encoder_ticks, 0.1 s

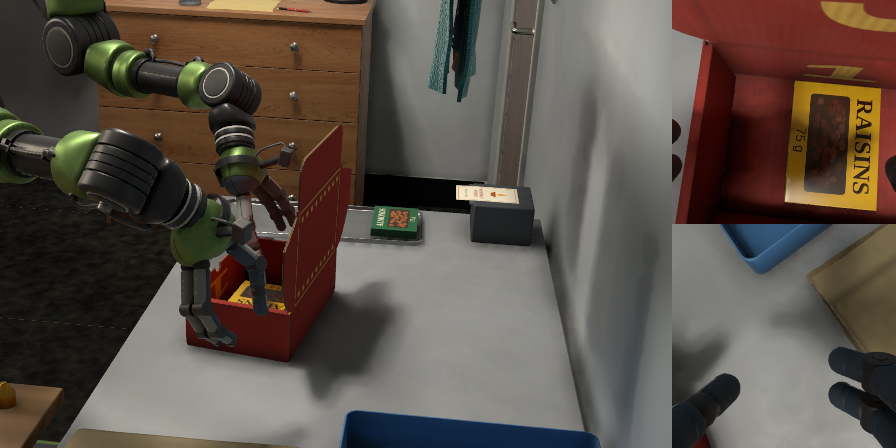R joints 32 2 96 50 -83 78, 535 -382 934, 39 -5 -92, -45 -88 -15, 53, tips 0 -35 146, 12 35 147, -12 34 147. L joints -29 1 91 32 -61 95, 506 -42 892, 41 -2 -91, -12 -99 -3, 123, tips 0 71 145, 12 -69 147, -12 -69 147. Torso joints 753. Camera 769 -1384 1486, -11 92 -38, 99 14 3
2417,2072,3136,2621,1109,2939,53,0,-35,146,12,35,147,-12,34,147,1722,2063,3088,2413,1354,3124,123,0,71,145,12,-69,147,-12,-69,147,753

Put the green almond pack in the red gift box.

2417,2073,3135,2620,1110,2939,53,0,-36,146,12,35,147,-12,34,146,1816,2010,3148,2445,1322,3023,123,0,70,145,12,-69,147,-12,-69,147,753
